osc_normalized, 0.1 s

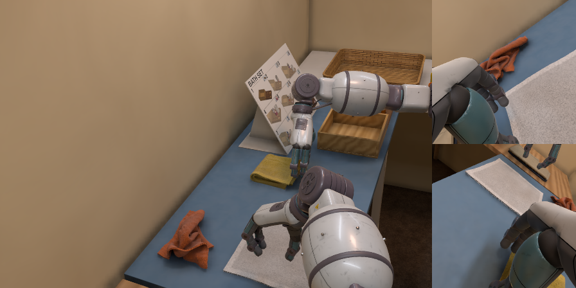R 653 -299 850, 0 2 -100, -5 100 2, 60, tips 22 21 153, 30 100 155, 6 103 154. L 606 149 904, 2 0 -100, -100 7 -2, 52, tips 21 -22 153, 30 -94 155, 6 -95 154. Camera 343 943 1693, 38 -77 -50, -91 -40 -8

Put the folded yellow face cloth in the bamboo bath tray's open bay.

[0.042, 0.000, 0.047, 0.001, -0.004, -0.025, -0.04, -0.008, -0.109, 0.011, 0.000, 0.057, 0.005, 0.000, 0.035, 0.005, 0.000, 0.000, 0.000, 0.000, 0.000, 0.000, 0.12, 0.000, 0.000, 0.000, 0.000, 0.000, 0.000, 0.000, 0.000, 0.000]
